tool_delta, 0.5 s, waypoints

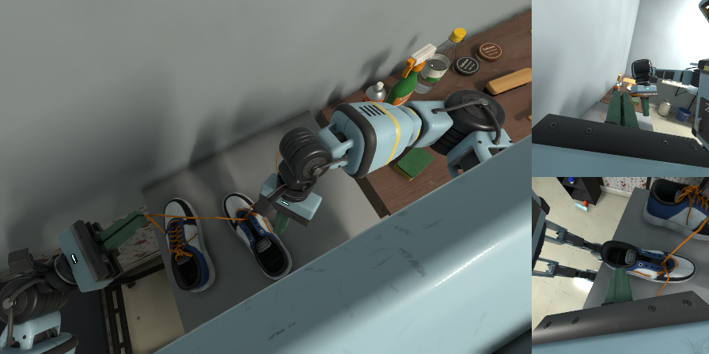R -33 566 81, -26 84 -47, -86 1 51, 0. L -277 417 77, 80 -5 60, 60 4 -80, 3. Base. Camera 744, -11 94 33, 99 11 0

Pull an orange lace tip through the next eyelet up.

R508507507479491537500 L536486480508501495503 B500500500
